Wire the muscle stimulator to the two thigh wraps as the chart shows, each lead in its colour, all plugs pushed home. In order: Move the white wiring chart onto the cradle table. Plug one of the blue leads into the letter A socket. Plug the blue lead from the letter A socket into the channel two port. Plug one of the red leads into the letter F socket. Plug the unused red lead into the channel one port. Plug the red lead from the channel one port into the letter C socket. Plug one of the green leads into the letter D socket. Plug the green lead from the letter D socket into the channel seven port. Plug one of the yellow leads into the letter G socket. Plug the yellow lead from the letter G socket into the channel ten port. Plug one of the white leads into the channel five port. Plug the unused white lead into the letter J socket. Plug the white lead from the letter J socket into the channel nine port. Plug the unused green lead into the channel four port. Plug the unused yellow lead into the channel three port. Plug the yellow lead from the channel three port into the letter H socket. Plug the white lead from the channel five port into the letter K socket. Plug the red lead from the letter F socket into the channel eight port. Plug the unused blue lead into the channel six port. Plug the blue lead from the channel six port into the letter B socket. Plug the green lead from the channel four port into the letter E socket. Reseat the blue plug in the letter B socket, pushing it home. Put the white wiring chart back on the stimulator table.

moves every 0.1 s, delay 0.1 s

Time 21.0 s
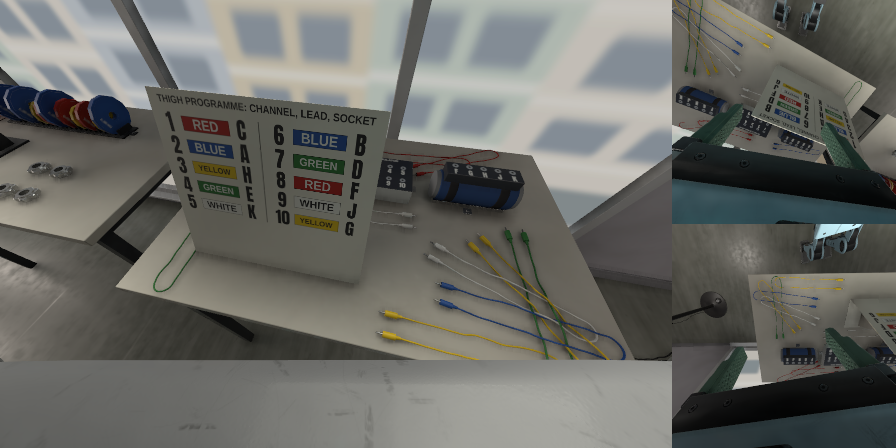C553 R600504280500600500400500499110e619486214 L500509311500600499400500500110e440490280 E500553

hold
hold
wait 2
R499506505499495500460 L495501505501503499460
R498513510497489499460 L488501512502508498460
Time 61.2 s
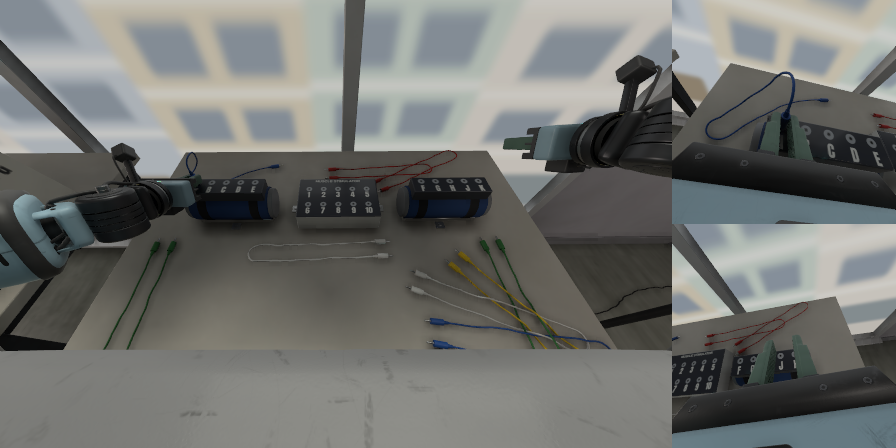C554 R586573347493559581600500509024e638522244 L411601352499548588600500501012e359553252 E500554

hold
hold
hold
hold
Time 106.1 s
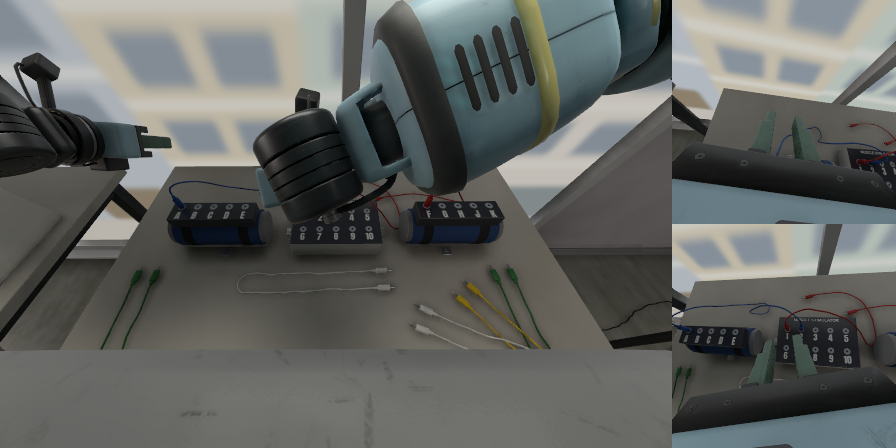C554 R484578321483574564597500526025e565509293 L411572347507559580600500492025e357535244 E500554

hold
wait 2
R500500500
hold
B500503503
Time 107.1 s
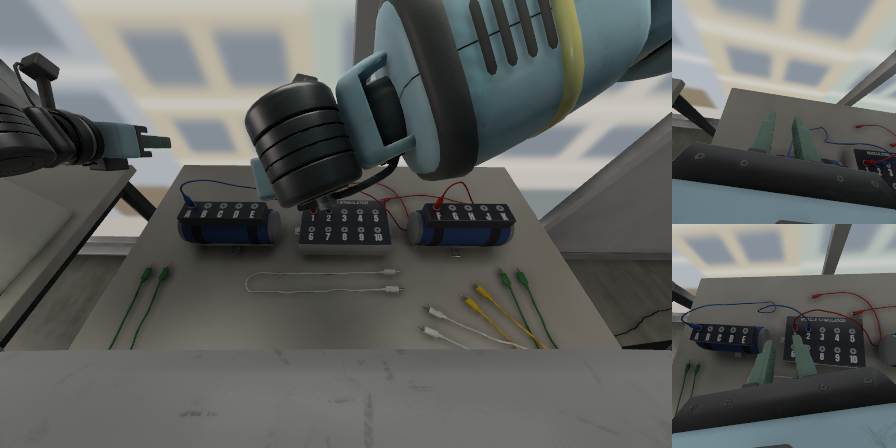C554 R484575320483576562597500526025e565507292 L411572346506559580600500492025e357535244 E500554

B503529523
B503532526
B503534528
B504534529
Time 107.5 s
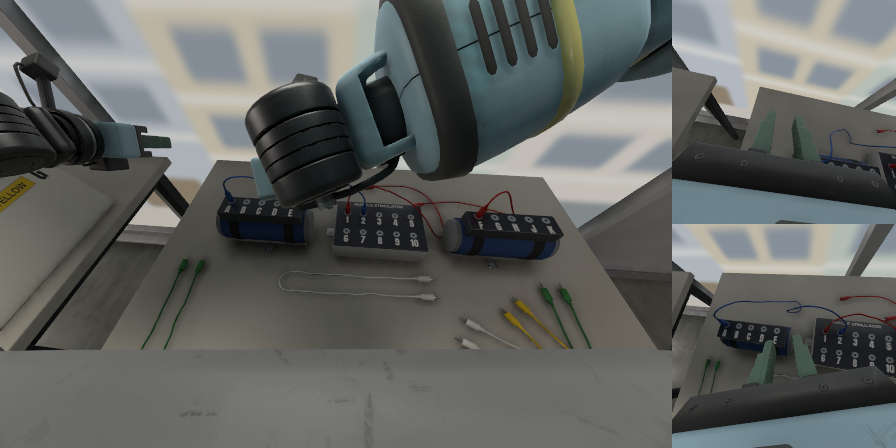C554 R484575320483576562597500526025e568507291 L411572346506559580600500492025e359535245 E500554

B504534529
B504534528
B503533527
B503530525
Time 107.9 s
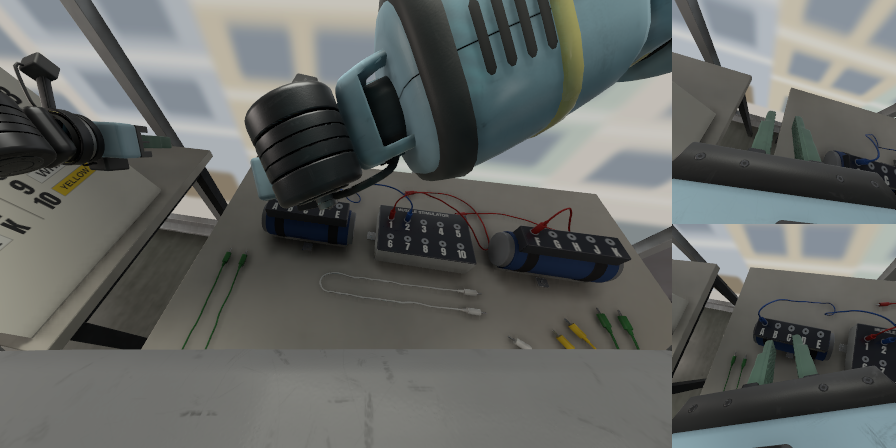C554 R484575320484576562597500526025e568507291 L411572346507559580600500492025e359535245 E500554

B503526522
B502521517
B502516513
B501510509
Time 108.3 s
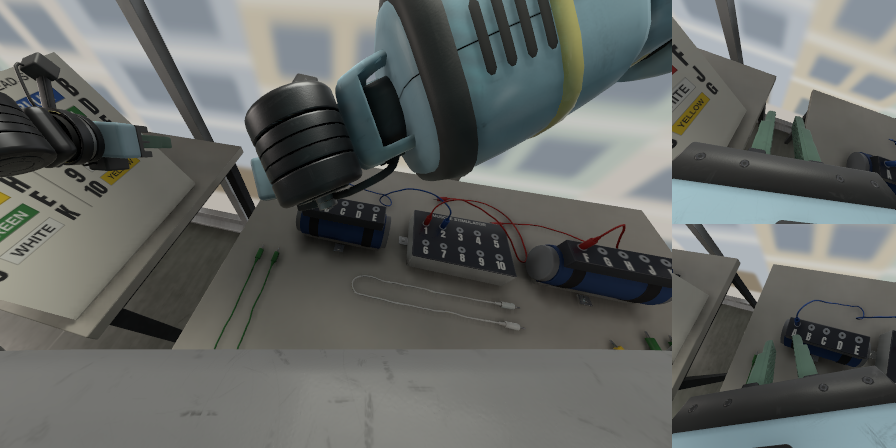C554 R484575320484576562597500526025e567507292 L411572347507559580600500492025e359535245 E500554

B501504504
hold
hold
hold
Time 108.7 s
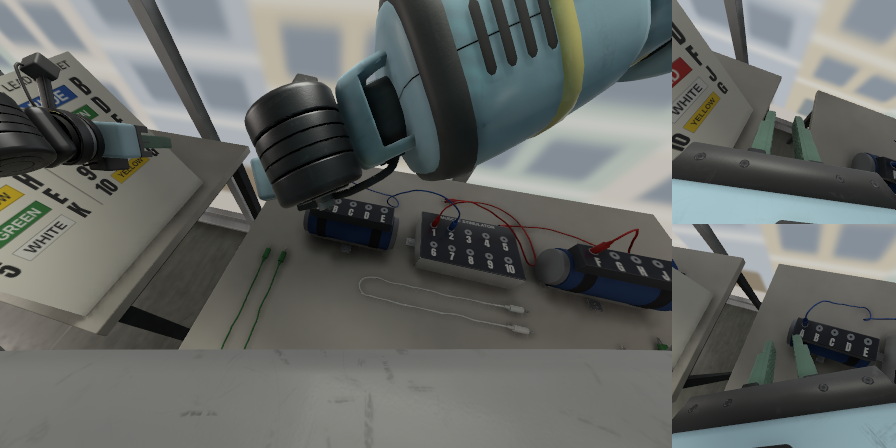C554 R484575320484576562597500526025e565507292 L411572347507559580600500492025e357535244 E500554

hold
R509500504499502500500
R522501509497505499500
R539503515495511499500
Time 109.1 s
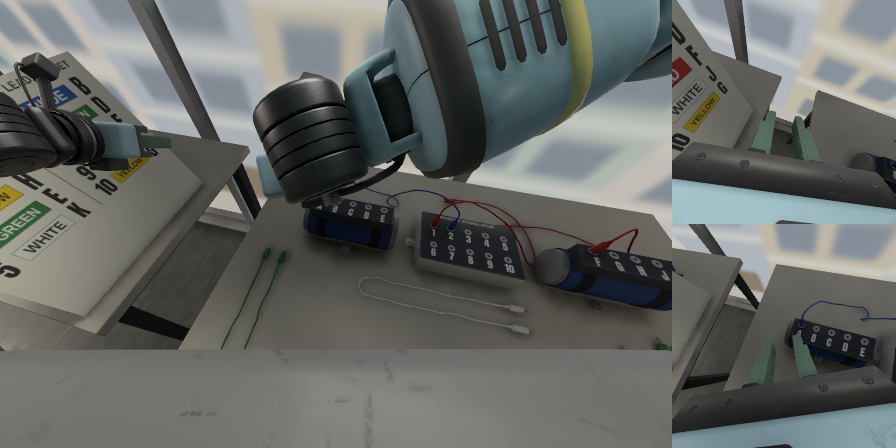C554 R486575321484577562597500524025e567508292 L411572347507559580600500492025e358535244 E500554

R552503520493516499500e534503496
R557503522490519500500e537502493
R559503523489521500500e536505493
R559503522488523501500e533507493
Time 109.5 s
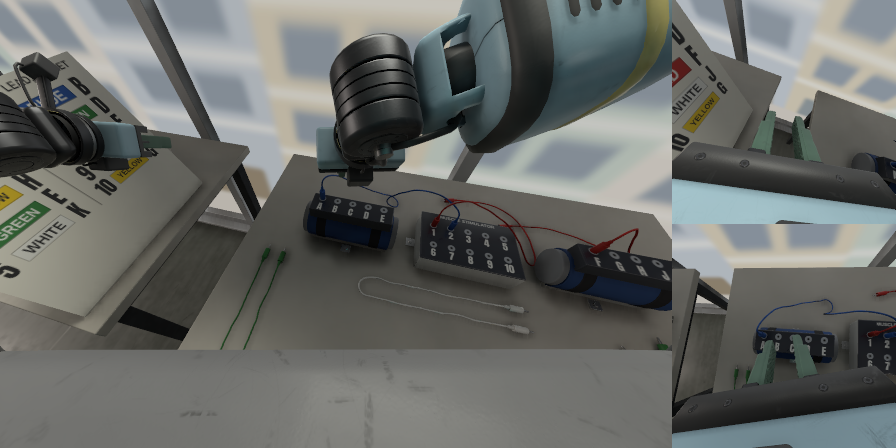C554 R509576330500584554600500499025e581509291 L411572346507559580600500492025e357535244 E500554

R558503521488524502500e529508493
R556503521488525503500e527509493
R555503520488526504500
R554503519488526506500
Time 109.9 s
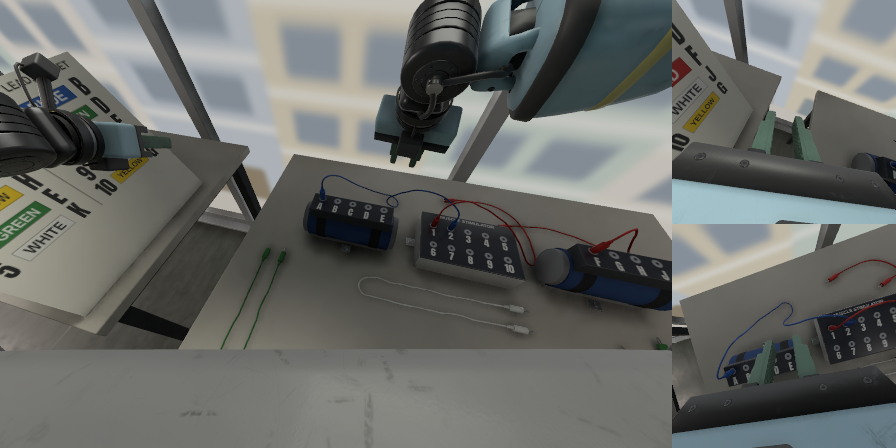C554 R535578339513593534593500463025e595513288 L411572347507559580600500492025e357535244 E500554

R553503520489526507500
R552502520490526508500
R551503520491526509500
R551505521492526510500
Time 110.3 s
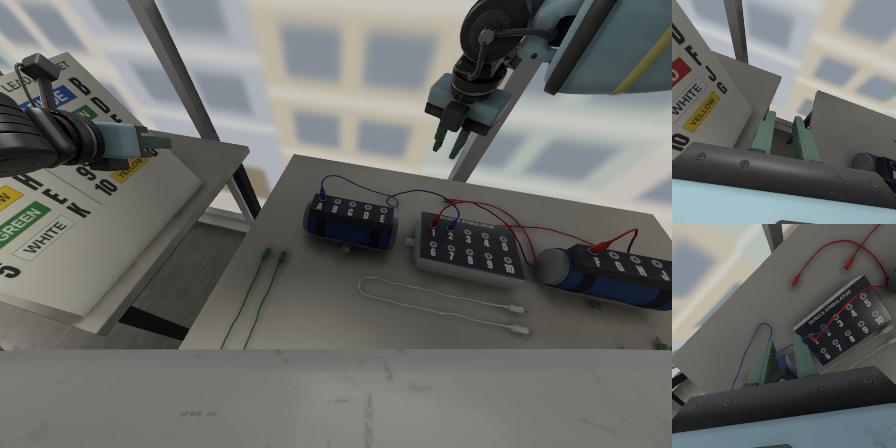C554 R558580348512599512571500429025e604519285 L411572347507559580600500492025e357535244 E500554

R550509521493525510500e509512498
R547520520494525511500
R541531519495524511500
R533544516496522511500
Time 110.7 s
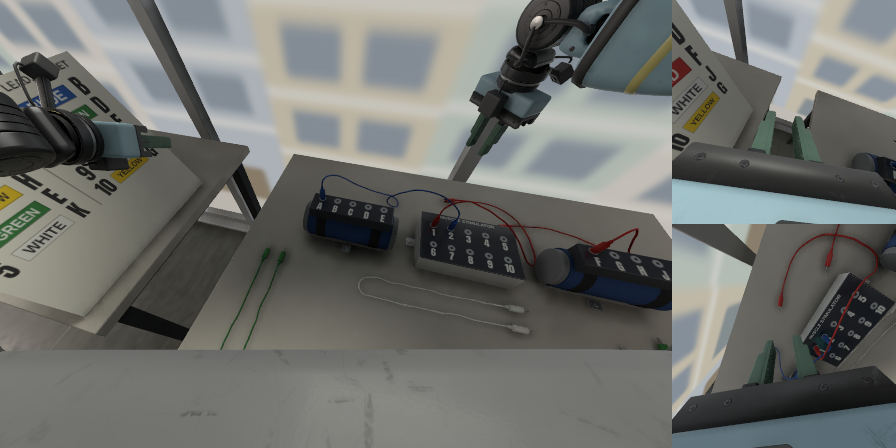C554 R579586356497600499538500408025e608525285 L411572346507559580600500492025e357535244 E500554

R523552512498521510500
R514552508499518508500
R508545506500513507500
R505533504500508505500
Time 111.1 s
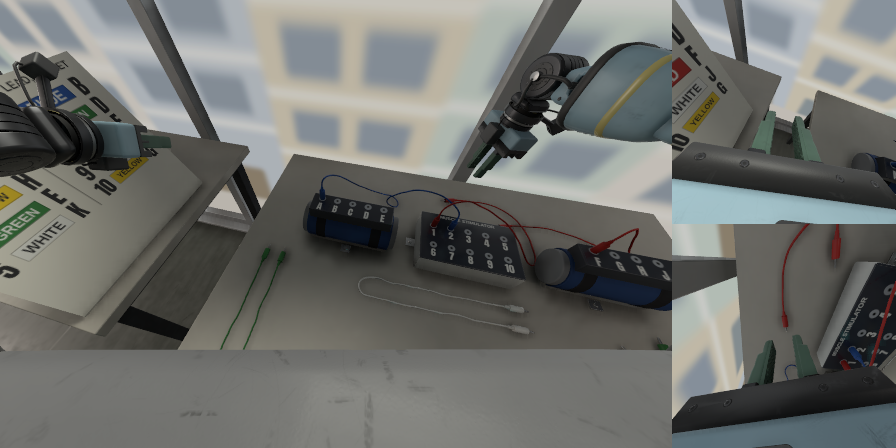C554 R588605360484599498512500401025e610539287 L411572346506559580600500492025e357535244 E500554

R503520502500505502500
R501509501
hold
hold
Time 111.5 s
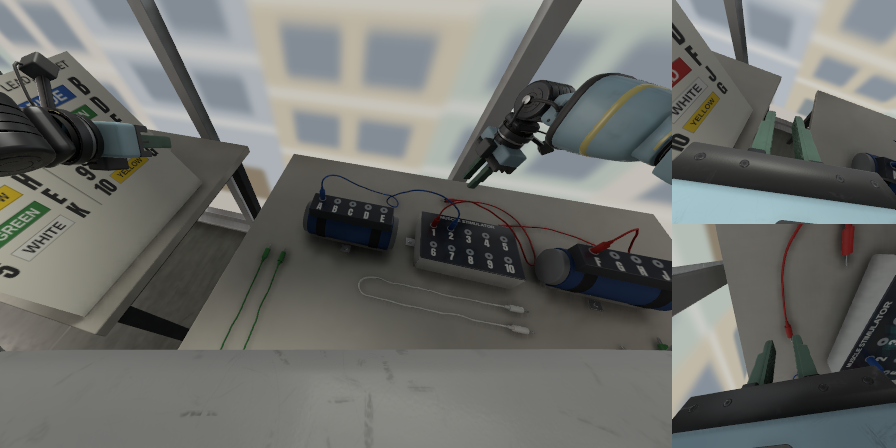C554 R590616361480598499503500400025e610545287 L411572346507559580600500492025e357535244 E500554

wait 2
R498504500500500503500
R496510499500500506500
R493518497500500512500
R491523497499500517500
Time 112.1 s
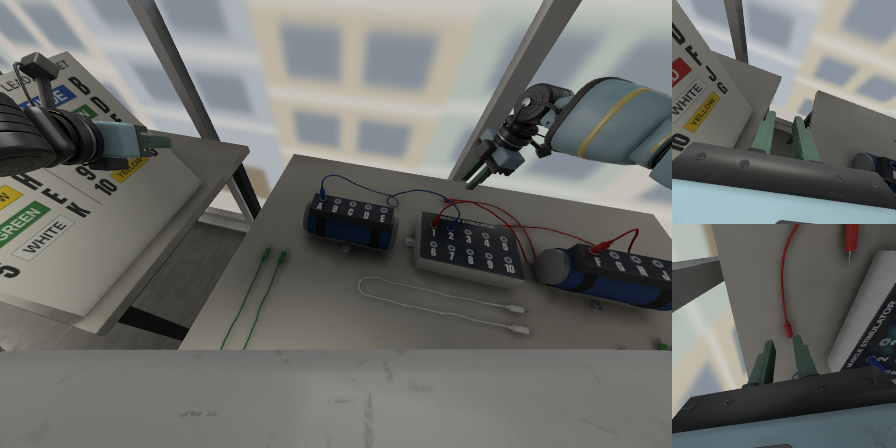C554 R589618361475597499503500400025e610547287 L411572346507559580600500492025e357535244 E500554

R491525497499499518500
R490523498500499515500
R492520499500500509500
R494516499
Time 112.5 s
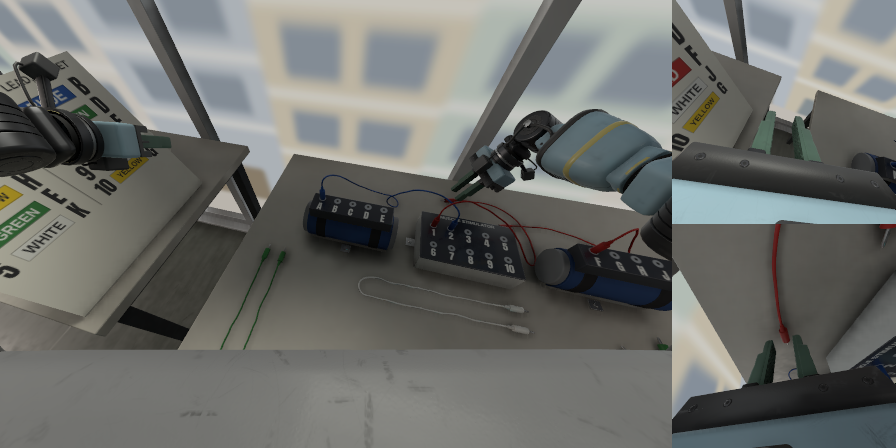C554 R585628360453588498504500400025e609558287 L411572346507559580600500492025e357535244 E500554

R496511500
R498507500
R499504500500500500500
R499504500500500500475
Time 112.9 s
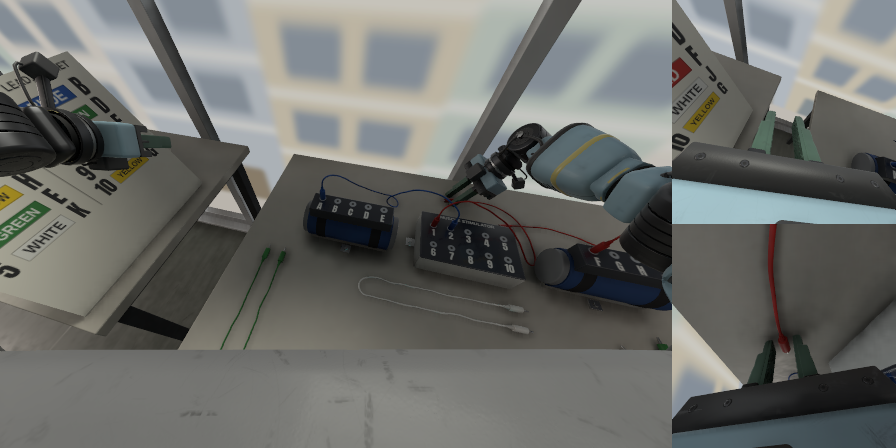C554 R583632360450587498504500400025e607561288 L411572347507559580600500492025e357535244 E500554

hold
hold
hold
hold
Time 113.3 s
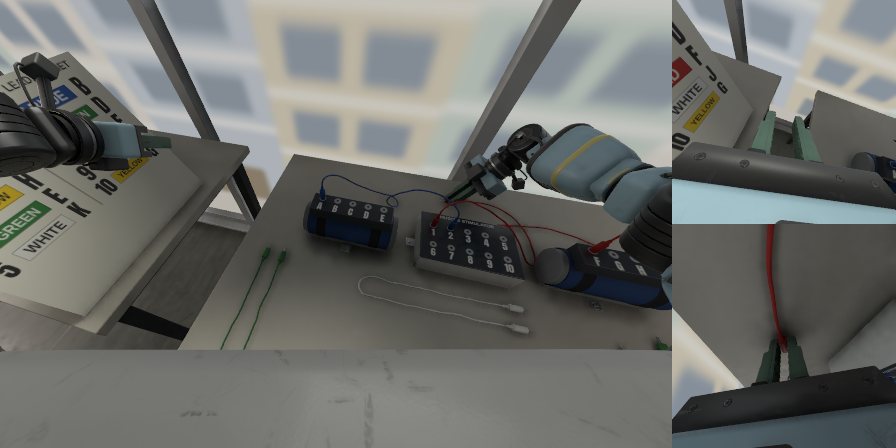C554 R583632360450586498504500400011e607561288 L411572347507559580600500492025e357535245 E500554

hold
R501494501500500498500
R503483500500500494500
R506467500501500488500
